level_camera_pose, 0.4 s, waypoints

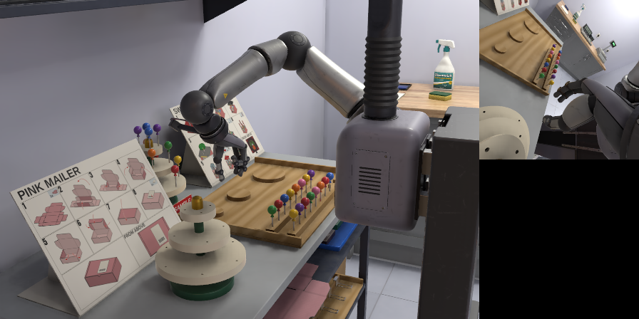R -37 430 1165, 0 100 0, 72 1 69, 38, tips 12 14 104, 20 65 105, 5 64 105, -8 34 55. Base. Camera 676, -1 32 95, 100 3 0
R491607541500600500572501569038t500500500i500500500m500500500r500500500 B500500500

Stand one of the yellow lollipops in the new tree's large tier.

R506610554500600500596500527038r500500499
